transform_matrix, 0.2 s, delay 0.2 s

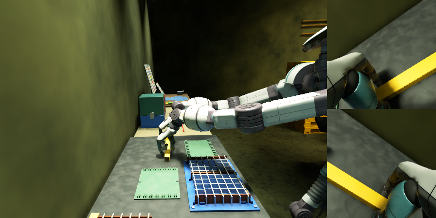R 901 -406 22, -14 0 -99, 99 0 -14, 20, tips 21 30 153, 23 87 155, 9 54 93. L 901 -171 20, -14 0 -99, -99 0 14, 20, tips 22 -30 154, 23 -86 155, 9 -54 93. Base. Camera 870 1078 558, 3 -98 -20, -100 -3 -4
right matrix: -0.004 0.990 -0.140 0.901 1.000 0.004 -0.002 -0.406 -0.001 -0.140 -0.990 0.022; gripper: 0.020; thumb: 0.021 0.030 0.153; index: 0.023 0.087 0.155; middle: 0.009 0.054 0.093
left matrix: 0.000 -0.991 -0.135 0.901 -1.000 0.000 0.002 -0.171 -0.002 0.135 -0.991 0.020; gripper: 0.020; thumb: 0.022 -0.030 0.154; index: 0.023 -0.086 0.155; middle: 0.009 -0.054 0.093
base: 0.000 0.000 0.000

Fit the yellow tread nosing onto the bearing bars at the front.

right matrix: -0.003 0.990 -0.139 0.901 1.000 0.003 -0.002 -0.407 -0.002 -0.139 -0.990 0.019; thumb: 0.022 0.030 0.154; middle: 0.009 0.055 0.093
left matrix: -0.001 -0.991 -0.133 0.901 -1.000 0.000 0.002 -0.171 -0.002 0.133 -0.991 0.018; index: 0.022 -0.086 0.155
